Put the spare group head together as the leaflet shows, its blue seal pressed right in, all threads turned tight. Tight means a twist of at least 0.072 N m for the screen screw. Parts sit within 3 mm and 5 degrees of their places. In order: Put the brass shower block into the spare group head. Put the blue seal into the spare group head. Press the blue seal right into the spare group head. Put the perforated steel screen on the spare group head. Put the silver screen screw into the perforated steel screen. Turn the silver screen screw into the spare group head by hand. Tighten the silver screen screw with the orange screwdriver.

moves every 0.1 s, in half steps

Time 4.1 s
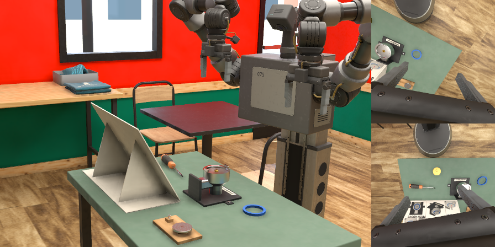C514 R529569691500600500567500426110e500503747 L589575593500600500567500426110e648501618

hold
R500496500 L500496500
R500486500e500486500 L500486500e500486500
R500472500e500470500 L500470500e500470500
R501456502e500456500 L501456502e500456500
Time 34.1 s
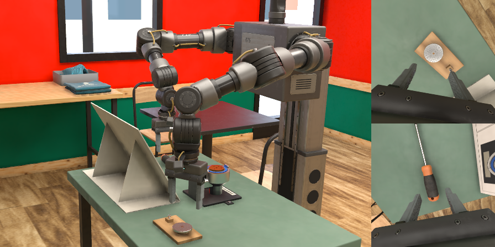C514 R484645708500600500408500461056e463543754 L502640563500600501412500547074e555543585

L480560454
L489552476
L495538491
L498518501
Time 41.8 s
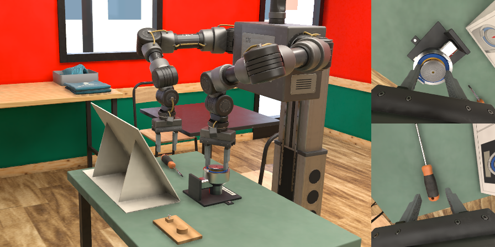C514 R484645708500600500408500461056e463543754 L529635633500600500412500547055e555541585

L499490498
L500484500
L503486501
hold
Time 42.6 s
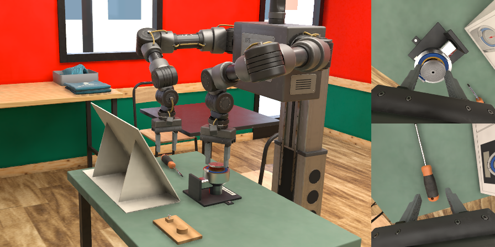C514 R484645708500600500408500461056e462543754 L529632632500600500412500547055e556539584

L500504500
L499510498
L499514496
L499516498
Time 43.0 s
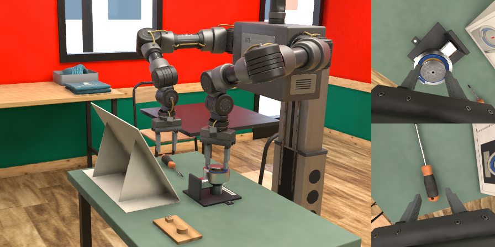C514 R484645708500600500408500461056e463543754 L529634632500600500412500547055e556541584

L500514500
L500512500
hold
L500512500
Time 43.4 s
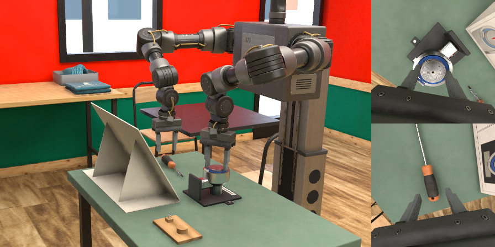C514 R484645708500600500408500461056e462543754 L529635632499600500412499547055e556542584

hold
hold
L500502500
L500494500
L500488500
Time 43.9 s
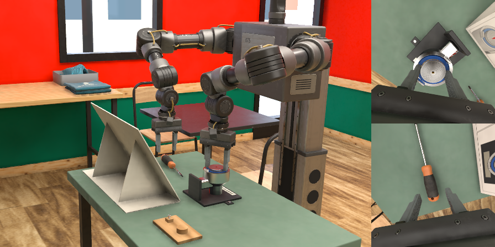C514 R484645708500600500408500461056e462543754 L529635632500600500412500547055e556541584

L501482502
hold
hold
L500500500
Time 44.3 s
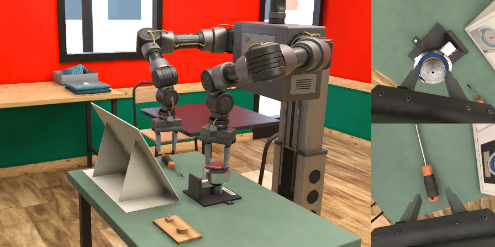C514 R484645708500600500408500461056e463543754 L529633632500600500412500547055e556540584

hold
hold
hold
L502504499
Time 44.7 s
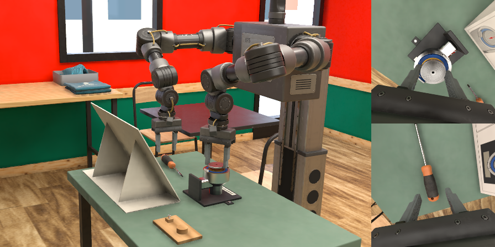C514 R484645708500600500408500461056e463543754 L529633632500600500412500547055e556540584

L502510499
L501516497
L499516498
L500510500
